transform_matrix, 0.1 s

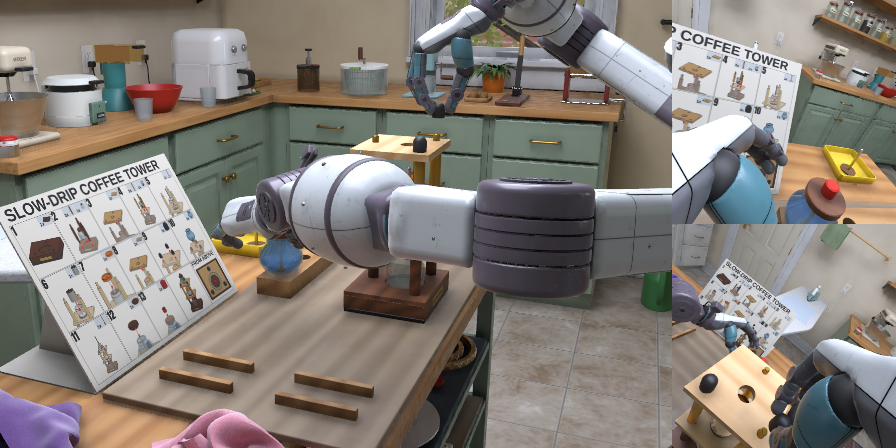R 624 100 374, 0 0 -100, 96 27 0, 13, tips 22 40 153, 34 74 155, 8 74 154. L 870 290 139, 15 -74 -65, -98 -20 1, 94, tips 21 0 153, 33 -115 154, 9 -115 154. Base. Camera 158 1355 559, 45 -84 -30, -88 -47 0
right matrix: -0.268 0.964 0.003 0.624 0.964 0.268 -0.004 0.100 -0.005 0.001 -1.000 0.374; gripper: 0.013; thumb: 0.022 0.040 0.153; index: 0.034 0.074 0.155; middle: 0.008 0.074 0.154
left matrix: 0.139 -0.979 0.148 0.870 -0.636 -0.203 -0.745 0.290 0.759 0.009 -0.651 0.139; gripper: 0.094; thumb: 0.021 0.000 0.153; index: 0.033 -0.115 0.154; middle: 0.009 -0.115 0.154
base: 0.000 0.000 0.000

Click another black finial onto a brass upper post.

right matrix: -0.268 0.963 0.002 0.624 0.963 0.268 -0.004 0.103 -0.005 0.001 -1.000 0.365; gripper: 0.000; thumb: 0.022 0.048 0.151; index: 0.033 0.069 0.153; middle: 0.009 0.071 0.153
left thumb: 0.021 -0.001 0.153; middle: 0.009 -0.116 0.154
